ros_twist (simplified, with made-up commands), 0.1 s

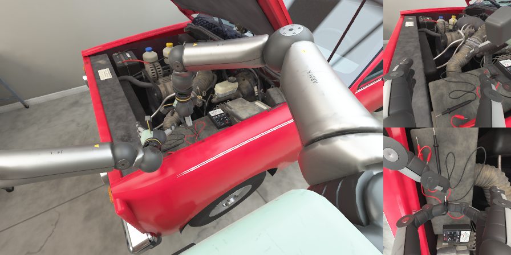R 594 -216 1113, 1 1 -100, 100 7 1, 2, tips 0 -12 129, 23 86 141, 0 8 130, -23 86 141. L 607 -94 1137, 87 -28 -40, -31 -95 0, 126, tips 0 76 145, 23 -74 147, 0 -74 147, -23 -74 147. Base. Head -25 48. Camera 128 -35 1648, 60 -28 -74, -42 -91 0

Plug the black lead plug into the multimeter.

right_twist: {linear: {x: 0.000, y: 0.000, z: 0.000}, angular: {x: 0.00, y: 0.00, z: 0.00}}
right_gripper: {position: 0.000}
right_thumb: {thumb_x: 0.000, thumb_y: 0.000, thumb_z: 0.000}
right_index: {index_x: 0.000, index_y: 0.000, index_z: 0.000}
right_middle: {middle_x: 0.000, middle_y: 0.000, middle_z: 0.000}
right_ring: {ring_x: 0.000, ring_y: 0.000, ring_z: 0.000}
left_twist: {linear: {x: 0.002, y: -0.024, z: 0.000}, angular: {x: 0.00, y: 0.00, z: 0.00}}
left_gripper: {position: 0.126}
left_thumb: {thumb_x: 0.000, thumb_y: 0.000, thumb_z: 0.000}
left_index: {index_x: 0.000, index_y: 0.000, index_z: 0.000}
left_middle: {middle_x: 0.000, middle_y: 0.000, middle_z: 0.000}
left_ring: {ring_x: 0.000, ring_y: 0.000, ring_z: 0.000}
cmd_vel: {linear: {x: 0.000, y: 0.000}, angular: {z: 0.00}}
head: {pan: 0.00, tilt: 0.00}
